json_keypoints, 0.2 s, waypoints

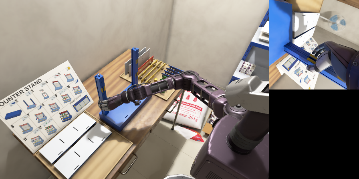R 628 -17 153, 92 3 -38, -7 99 -9, 40, tips 12 13 105, 18 66 105, 4 66 105, -11 65 102, -24 67 92. Base. Camera 137 368 873, 42 -55 -72, -79 -61 0
{"arm": {"points": [516.6, -20.6, 199.0, 629.6, -46.9, 156.0, 625.5, 12.7, 150.6], "thumb": [12.2, 12.9, 104.7], "index": [18.0, 65.6, 105.4], "middle": [3.6, 65.5, 105.1], "ring": [-10.6, 65.5, 102.2], "little": [-23.6, 67.4, 92.0]}, "base": [0.0, 0.0, 0.000]}

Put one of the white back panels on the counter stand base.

{"arm": {"points": [509.0, -21.0, 202.4, 622.0, -47.2, 159.5, 617.9, 12.4, 154.3], "thumb": [12.1, 13.0, 104.7], "index": [18.0, 66.4, 105.1], "middle": [3.7, 65.6, 105.0], "ring": [-10.5, 65.2, 102.2], "little": [-23.6, 67.6, 92.0]}}
